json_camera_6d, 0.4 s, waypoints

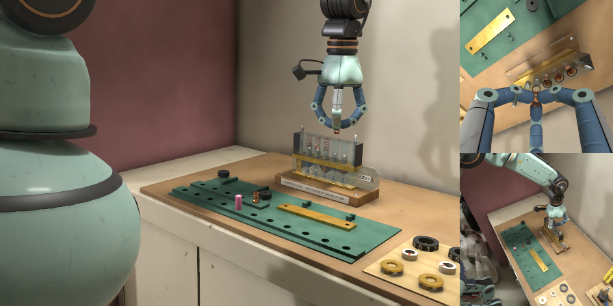R 217 -49 967, -2 97 25, 26 -24 94, 7, tips 0 -12 131, 9 5 132, -11 6 131. Base. Camera 341, 1 -97 -26
{"arm": {"position": [0.217, -0.049, 0.967], "rotation": [-0.965, -0.080, 0.250, 0.262, -0.236, 0.936], "gripper": 0.007, "thumb": [0.000, -0.012, 0.131], "index": [0.009, 0.005, 0.132], "middle": [-0.011, 0.006, 0.131]}, "base": [0.000, 0.000, 0.000]}

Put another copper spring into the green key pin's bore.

{"arm": {"position": [0.220, -0.048, 0.968], "rotation": [-0.965, -0.074, 0.250, 0.261, -0.240, 0.935], "gripper": 0.000, "thumb": [0.000, -0.007, 0.128], "index": [0.002, 0.000, 0.127], "middle": [-0.003, 0.002, 0.127]}, "base": [0.000, 0.000, 0.000]}
